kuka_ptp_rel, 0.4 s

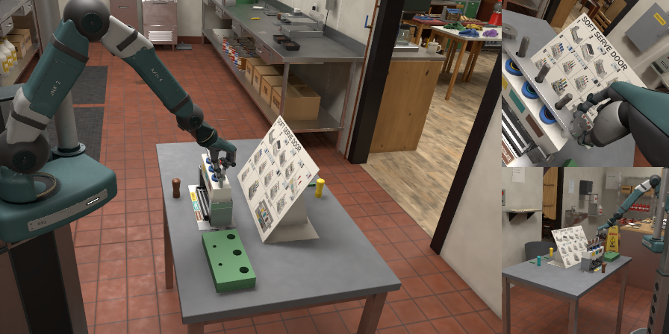R joints -69 25 119 -1 0, 241 500 1052, 0 0 -100, 37 93 0, 5, tips 2 32 125, 29 60 125, 7 44 71. Torso joints 748. Base. Camera 1001 -363 1714, -53 70 -49, 77 63 7

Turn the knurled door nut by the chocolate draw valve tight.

PTP_REL {A1 -0.02, A2 -0.05, A3 0.05, A4 -0.02, A5 0.01}
GRIP(0.0)
SET_thumb({thumb_x 6.6, thumb_y -0.9, thumb_z -2.3})
SET_index({index_x -4.7, index_y 1.8, index_z -0.7})
